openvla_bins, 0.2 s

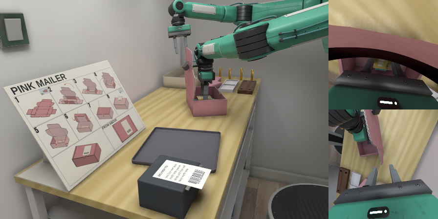R 87 -297 1269, 12 99 9, -99 12 -1, 36. L 187 -63 1177, 3 94 35, -4 -34 94, 49. Base. Camera 407, -4 -94 -34

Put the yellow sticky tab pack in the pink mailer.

128 128 128 128 128 128 84 129 131 129 128 128 128 108 128 128 128
